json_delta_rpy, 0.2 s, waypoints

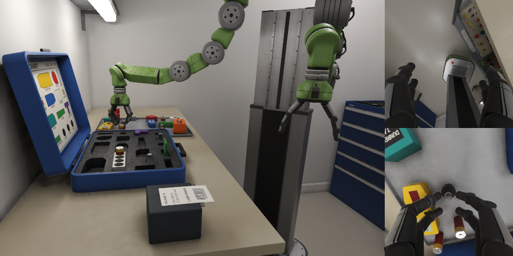R 315 -671 894, 0 0 -100, -54 84 0, 26, tips 18 -21 146, 18 21 146, -18 21 146, -18 -21 147. L 370 229 1026, 0 0 -100, 19 -98 0, 126, tips 18 74 147, 18 -74 147, -18 -74 147, -18 74 147. Base. Camera 1179 376 1225, -79 -55 -26, -58 82 3

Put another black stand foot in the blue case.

{"right": {"position": {"x": 0.3, "y": -0.7, "z": -2.9}, "rotation": {"roll": -0.1, "pitch": -0.1, "yaw": 0.0}, "index": {"index_x": 0.0, "index_y": -0.5, "index_z": 0.0}, "middle": {"middle_x": 0.0, "middle_y": 0.4, "middle_z": -0.4}, "ring": {"ring_x": 0.0, "ring_y": -0.3, "ring_z": -0.6}}, "left": {"position": {"x": -0.1, "y": 0.0, "z": 0.0}, "rotation": {"roll": 0.0, "pitch": 0.0, "yaw": -0.1}}, "base": {"forward": -0.1, "left": -0.1, "turn_left": 0.0}}
